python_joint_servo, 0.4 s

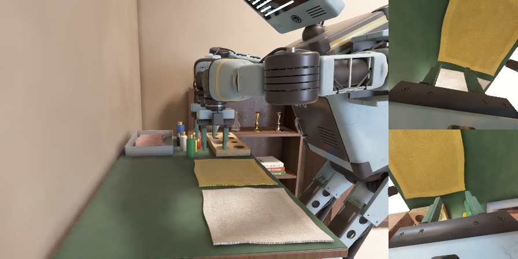R joints 131 24 -113 105 99 -70 -15, 467 -86 120, 0 0 -100, 100 3 0, 56. L joints 112 29 -90 107 -94 89 -10, 461 91 122, 0 0 -100, -100 -4 0, 55. Torso joints 409. Base. Camera 594 843 338, -9 -97 -21, -100 9 0
right.servo_j([2.281, 0.419, -1.973, 1.830, 1.726, -1.230, -0.265])
right.gripper.move(0.056)
left.servo_j([1.955, 0.498, -1.570, 1.862, -1.648, 1.559, -0.168])
left.gripper.move(0.055)
torso.move(0.409)
base.move(0.000, 0.000, 0.000)

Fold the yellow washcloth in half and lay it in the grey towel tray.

right.servo_j([2.240, 0.417, -2.029, 2.013, 1.594, -1.162, -0.032])
left.servo_j([1.878, 0.549, -1.623, 2.038, -1.746, 1.508, -0.065])
torso.move(0.411)
